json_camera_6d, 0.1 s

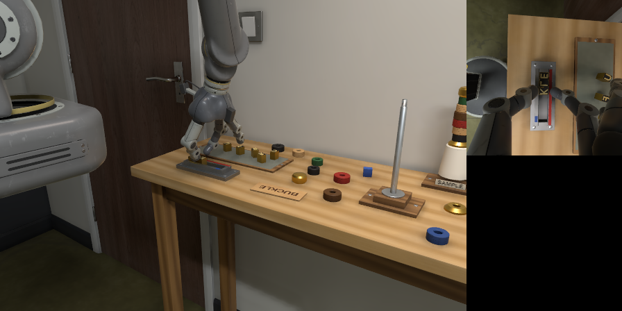R -80 -12 953, -22 80 55, 62 -32 72, 22, tips 0 -23 175, 30 121 160, 0 22 177, -30 121 160. Camera 348, -2 -95 -32
{"arm": {"position": [-0.080, -0.012, 0.953], "rotation": [-0.750, -0.505, 0.427, 0.622, -0.319, 0.715], "gripper": 0.022, "thumb": [0.000, -0.023, 0.175], "index": [0.030, 0.121, 0.160], "middle": [0.000, 0.022, 0.177], "ring": [-0.030, 0.121, 0.160]}}

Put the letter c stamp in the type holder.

{"arm": {"position": [-0.078, -0.028, 0.948], "rotation": [-0.730, -0.513, 0.451, 0.649, -0.312, 0.694], "gripper": 0.022, "thumb": [0.000, -0.024, 0.176], "index": [0.030, 0.124, 0.157], "middle": [0.000, 0.023, 0.178], "ring": [-0.030, 0.125, 0.157]}}
